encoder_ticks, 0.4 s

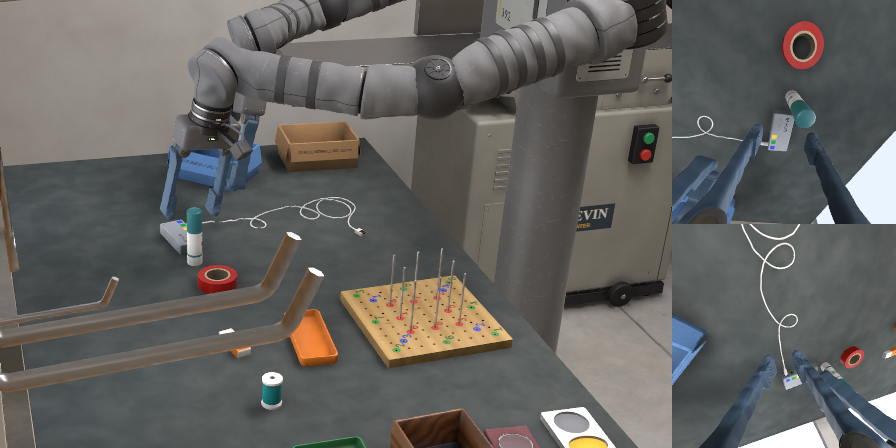R joints 67 14 -70 73 91 -90 72, 649 25 78, 21 29 -93, -18 95 26, 26. L joints 72 9 -59 42 90 -100 -21, 743 119 80, 16 -11 -98, 97 21 14, 66. Camera 1106 1764 899, -32 -84 -45, -94 33 5
2815,2205,1252,2881,3088,1027,2862,26,2866,2152,1376,2526,3067,915,1811,66

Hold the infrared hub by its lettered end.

2814,2200,1252,2869,3086,1030,2854,26,2864,2148,1375,2517,3060,926,1803,66
